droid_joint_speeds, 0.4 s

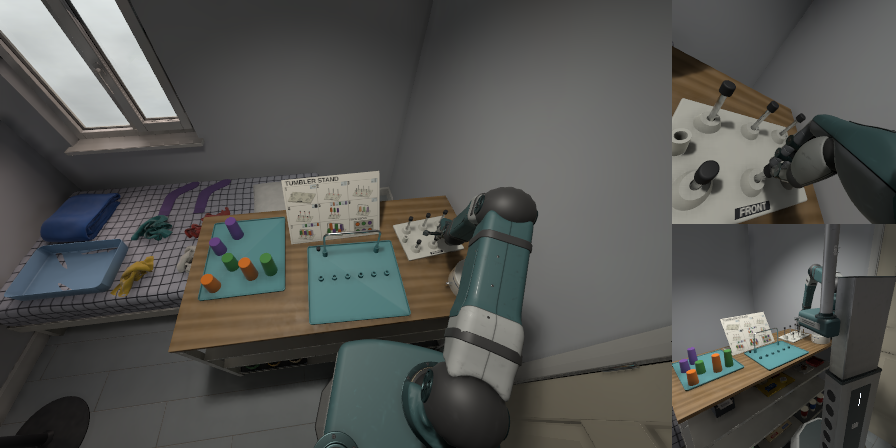R joints 13 67 89 -18 1, 685 -128 95, 10 -2 -100, 97 -23 10, 0, tips 15 41 124, 23 49 125, 6 49 124. Torso joints 816. Base. Camera 10 188 960, 60 12 -79, 20 -98 0

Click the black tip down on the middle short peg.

[-0.06, -0.31, 0.30, 0.00, 0.00, 1.00, 0.001, 0.011, -0.002, -0.002, -0.002, -0.001, 0.000, -0.003, -0.002, 0.000, 0.000, 0.000, 0.000]
